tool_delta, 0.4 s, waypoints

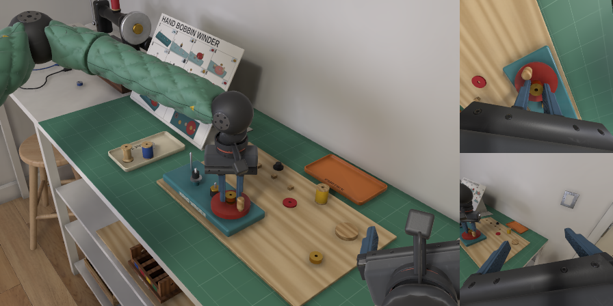R 249 415 456, 34 17 92, 87 -43 -25, 110. L 5 650 827, 0 100 0, -100 0 2, 24. Camera 716, 0 54 84, 100 -1 0

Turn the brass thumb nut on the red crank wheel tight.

R500500501500500500500 L498499501500500468515
